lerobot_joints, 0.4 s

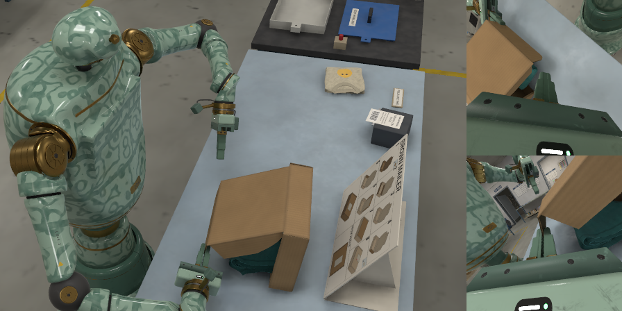R joints 30 36 -42 74 -71 95 -120, 404 -123 107, -19 98 1, 95 18 -26, 2. L joints 53 69 -61 135 102 -69 109, 349 163 186, 11 -57 -82, -47 69 -54, 0. Torso joints 357. Base. Camera 829 -1092 1366, -25 71 -66, 95 32 -1
{"right_j1.pos": 29.7, "right_j2.pos": 36.1, "right_j3.pos": -42.3, "right_j4.pos": 73.9, "right_j5.pos": -71.3, "right_j6.pos": 95.2, "right_j7.pos": -119.5, "right_grip.pos": 2, "left_j1.pos": 53.0, "left_j2.pos": 68.7, "left_j3.pos": -60.6, "left_j4.pos": 135.5, "left_j5.pos": 101.8, "left_j6.pos": -68.9, "left_j7.pos": 109.0, "left_grip.pos": 0, "t1.pos": 356.8, "forward.pos": 0.0, "left.pos": 0.0, "turn_left.pos": 0.0}

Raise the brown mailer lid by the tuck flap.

{"right_j1.pos": 31.0, "right_j2.pos": 34.5, "right_j3.pos": -42.3, "right_j4.pos": 72.0, "right_j5.pos": -71.4, "right_j6.pos": 94.6, "right_j7.pos": -119.6, "right_grip.pos": 0, "left_j1.pos": 53.0, "left_j2.pos": 68.7, "left_j3.pos": -60.6, "left_j4.pos": 135.5, "left_j5.pos": 101.7, "left_j6.pos": -68.9, "left_j7.pos": 109.0, "left_grip.pos": 0, "t1.pos": 356.8, "forward.pos": -0.2, "left.pos": 0.0, "turn_left.pos": 0.0}
